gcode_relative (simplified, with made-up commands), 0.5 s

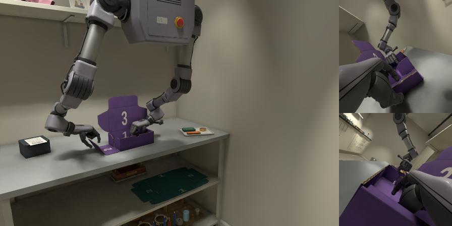R 277 -5 25, -2 44 -90, -5 90 44, 13, tips 15 27 124, 22 67 125, 5 43 74, -11 40 66, -27 37 59. L 264 241 57, 3 -42 -90, -7 90 -43, 18, tips 15 -24 124, 22 -69 125, 5 -44 74, -11 -40 66, -27 -38 60. Base. Camera -894 579 461, 79 -57 -21, -58 -81 0

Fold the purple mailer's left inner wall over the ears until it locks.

T1 G91 G1 X0.0 Y0.0 Z0.0 A0.0 B0.0 C0.0 S39.7
T2 G91 G1 X1.0 Y-2.0 Z-1.6 A0.0 B0.0 C0.0 S11.6
T2 M100 (thumb) 0.1 -4.9 0.0
T2 M100 (index) 0.1 3.5 0.0
